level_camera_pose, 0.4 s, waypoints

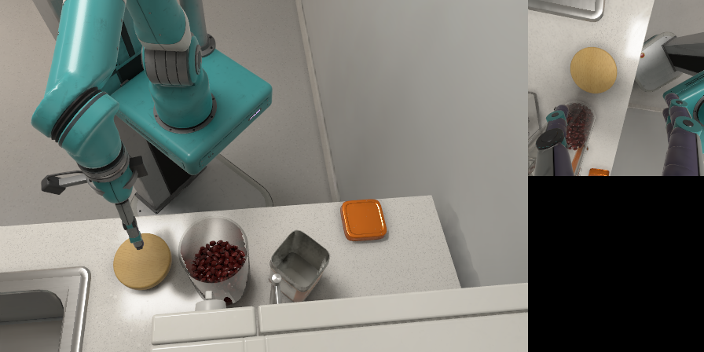R -203 576 263, -2 100 -2, -30 1 95, 106, tips 0 -63 122, 10 62 123, -10 62 123. Camera 714, 1 88 48, 100 -1 0
R449644316498600498470501595106t500500500i500500500m500500500

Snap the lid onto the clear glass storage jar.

R448664305496600497429500571106
